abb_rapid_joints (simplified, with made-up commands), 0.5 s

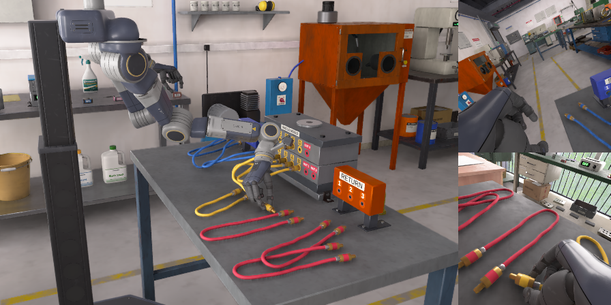R joints -28 45 64 55 -80 -97 148, 461 -349 867, 15 -39 -91, -93 -36 -1, 4, tips 15 32 124, 17 59 125, 6 44 71, -10 40 64, -21 39 57. L joints 33 32 39 110 40 -111 -36, 395 453 1105, 37 -20 -91, -93 -17 -34, 19, tips 15 -23 124, 15 -71 125, 6 -43 74, -10 -40 66, -21 -39 60. Torso joints 680. Base. Camera -101 -1489 1445, 34 89 -31, 93 -36 0
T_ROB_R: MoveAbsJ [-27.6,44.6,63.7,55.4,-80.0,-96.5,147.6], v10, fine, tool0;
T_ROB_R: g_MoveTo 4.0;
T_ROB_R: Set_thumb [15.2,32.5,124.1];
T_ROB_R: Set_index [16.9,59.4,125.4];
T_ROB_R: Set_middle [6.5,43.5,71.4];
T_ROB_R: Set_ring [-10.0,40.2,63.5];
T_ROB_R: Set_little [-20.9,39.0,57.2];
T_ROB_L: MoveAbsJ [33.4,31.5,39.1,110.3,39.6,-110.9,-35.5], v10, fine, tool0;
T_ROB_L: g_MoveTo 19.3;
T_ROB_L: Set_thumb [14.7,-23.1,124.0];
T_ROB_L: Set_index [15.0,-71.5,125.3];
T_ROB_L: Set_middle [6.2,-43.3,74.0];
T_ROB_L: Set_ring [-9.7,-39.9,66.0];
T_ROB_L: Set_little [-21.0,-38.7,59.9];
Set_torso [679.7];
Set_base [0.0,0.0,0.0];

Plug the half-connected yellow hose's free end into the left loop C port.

T_ROB_R: MoveAbsJ [-33.8,45.2,63.1,67.2,-81.8,-100.0,136.3], v150, fine, tool0;
T_ROB_R: g_MoveTo 0.0;
T_ROB_R: Set_thumb [17.4,55.8,115.6];
T_ROB_R: Set_index [20.1,35.3,115.6];
T_ROB_R: Set_middle [6.5,43.6,66.6];
T_ROB_R: Set_ring [-9.9,40.2,58.8];
T_ROB_R: Set_little [-19.9,39.0,54.2];
T_ROB_L: MoveAbsJ [33.5,31.8,39.1,110.4,39.6,-111.2,-35.4], v10, fine, tool0;
T_ROB_L: g_MoveTo 19.4;
T_ROB_L: Set_thumb [14.8,-23.0,124.1];
T_ROB_L: Set_index [14.9,-71.5,125.2];
T_ROB_L: Set_middle [6.1,-43.5,73.7];
T_ROB_L: Set_ring [-9.8,-39.9,65.9];
T_ROB_L: Set_little [-20.7,-38.6,59.9];
Set_torso [678.0];
